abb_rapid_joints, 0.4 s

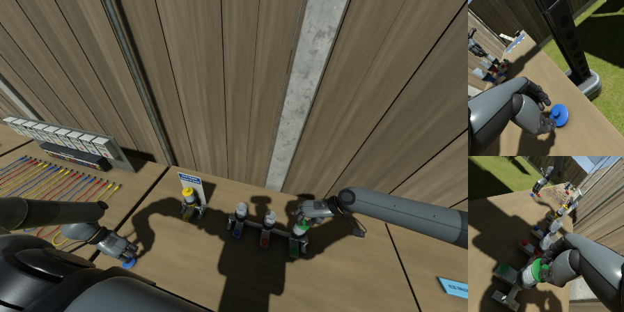R joints 67 71 -94 109 118 -34 -63, 475 -170 193, 1 0 -100, 1 100 0, 7, tips 16 37 124, 25 61 124, 6 60 124, -13 55 120. L joints 6 90 -69 80 153 -51 -145, 180 521 57, 0 2 -100, 0 100 2, 28, tips 17 -24 124, 26 -69 124, 6 -69 125, -15 -69 121. Torso joints 874. Base. Camera 130 24 814, 70 21 -68, 29 -96 0
T_ROB_R: MoveAbsJ [66.8,70.9,-93.6,108.6,118.0,-33.8,-63.3], vmax, fine, tool0;
T_ROB_R: g_MoveTo 7.2;
T_ROB_R: Set_thumb [16.5,36.6,123.5];
T_ROB_R: Set_index [24.8,60.9,124.4];
T_ROB_R: Set_middle [5.6,59.7,124.4];
T_ROB_R: Set_ring [-13.3,55.5,120.4];
T_ROB_L: MoveAbsJ [6.4,89.6,-69.3,80.1,153.3,-51.5,-144.7], vmax, fine, tool0;
T_ROB_L: g_MoveTo 28.3;
T_ROB_L: Set_thumb [17.0,-24.5,123.6];
T_ROB_L: Set_index [25.5,-69.1,124.3];
T_ROB_L: Set_middle [5.6,-69.4,124.6];
T_ROB_L: Set_ring [-14.5,-69.0,121.2];
Set_torso [874.3];
Set_base [0.0,0.0,0.0];

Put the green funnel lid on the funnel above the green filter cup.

T_ROB_R: MoveAbsJ [66.9,71.1,-93.6,108.8,118.0,-33.8,-63.2], vmax, fine, tool0;
T_ROB_R: g_MoveTo 0.0;
T_ROB_R: Set_thumb [17.3,45.5,120.7];
T_ROB_R: Set_index [24.8,55.2,122.6];
T_ROB_R: Set_middle [5.6,56.7,123.5];
T_ROB_R: Set_ring [-13.3,55.6,120.4];
T_ROB_L: MoveAbsJ [0.1,86.5,-62.6,78.8,150.0,-50.7,-143.8], vmax, fine, tool0;
T_ROB_L: g_MoveTo 28.6;
T_ROB_L: Set_thumb [16.8,-24.2,123.6];
T_ROB_L: Set_middle [5.6,-69.5,124.9];
T_ROB_L: Set_ring [-14.9,-68.9,121.2];
Set_torso [873.0];
